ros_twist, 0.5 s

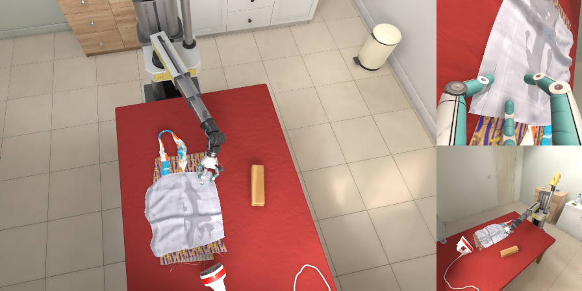R 862 102 27, 55 -37 -75, -17 -93 33, 59, tips 0 -38 147, 33 19 147, -32 19 147. Camera 1444 39 1603, -44 10 -89, 20 98 1

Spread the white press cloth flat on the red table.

twist: {linear: {x: 0.000, y: 0.001, z: -0.003}, angular: {x: 0.01, y: 0.01, z: 0.00}}
gripper: {position: 0.050}
thumb: {thumb_x: 0.000, thumb_y: 0.012, thumb_z: 0.000}
index: {index_x: -0.011, index_y: -0.004, index_z: 0.000}
middle: {middle_x: 0.010, middle_y: -0.004, middle_z: -0.001}
